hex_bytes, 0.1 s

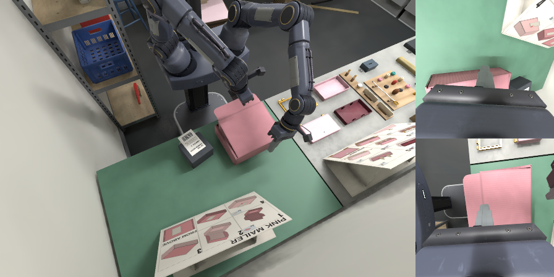R 131 717 541, 28 94 21, 44 7 -90, 0. L 238 815 360, -33 88 -35, -81 -45 -38, 0. Base. Camera 1754, -3 89 45, 100 3 0

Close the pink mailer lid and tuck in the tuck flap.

81C7297CE85B7FD823FFF800800800800800800FFF800800800
